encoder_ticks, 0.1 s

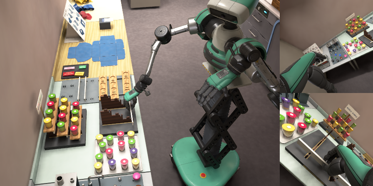R joints 73 26 -110 76 -147 45 -96, 563 -88 70, 4 0 -100, 100 3 4, 1, tips 15 37 124, 22 55 126, 4 52 125, -13 51 122, -28 51 109. L joints -7 84 58 102 89 -103 7, 344 488 575, 0 0 -100, -100 0 0, 96, tips 15 12 123, 21 -106 124, 4 -106 125, -13 -107 122, -28 -104 102. Torso joints 407. Base. Camera 828 1242 1297, -19 -75 -63, -97 26 -2
2873,2342,800,2915,374,2561,954,1,15,37,124,22,55,126,4,52,125,-13,51,122,-28,51,109,1965,3007,2703,3208,3055,875,2130,96,15,12,123,21,-106,124,4,-106,125,-13,-107,122,-28,-104,102,407,0,0,2048

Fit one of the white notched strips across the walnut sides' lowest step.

2866,2339,799,2906,367,2555,958,0,15,48,120,21,48,123,4,48,123,-13,50,122,-27,52,109,1965,3007,2703,3208,3055,875,2131,96,15,12,123,21,-106,124,4,-106,125,-13,-107,122,-28,-104,102,407,0,0,2048
